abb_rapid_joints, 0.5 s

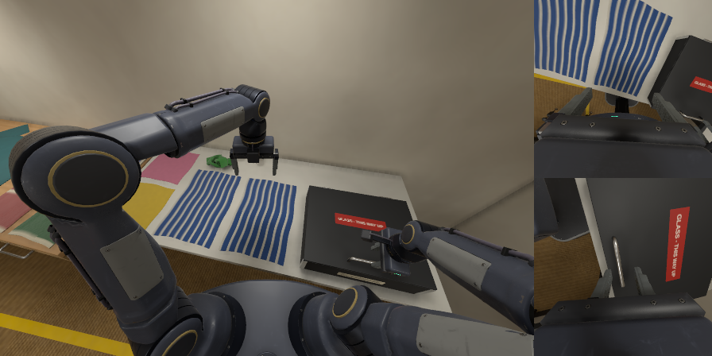R joints 41 -15 6 142 -20 33 -96, 232 -342 191, 16 -4 -99, 95 -27 17, 40. L joints -36 28 -5 81 -15 82 35, 444 37 356, 0 0 -100, 0 -100 0, 110. Torso joints 582. Base. Head 0 49. Camera 49 -1 773, 66 0 -75, 0 -100 0
T_ROB_R: MoveAbsJ [41.1,-15.1,6.4,142.3,-20.2,33.3,-95.6], vmax, fine, tool0;
T_ROB_R: g_MoveTo 40.0;
T_ROB_L: MoveAbsJ [-36.2,28.5,-5.3,80.8,-14.7,81.9,34.8], vmax, fine, tool0;
T_ROB_L: g_MoveTo 110.0;
Set_torso [581.6];
Set_base [0.0,0.0,0.0];
Set_head [0.1,48.7];

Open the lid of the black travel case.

T_ROB_R: MoveAbsJ [46.4,-1.9,6.4,145.9,-37.0,17.0,-85.7], vmax, fine, tool0;
Set_base [0.1,0.2,0.0];
Set_head [-0.1,48.7];
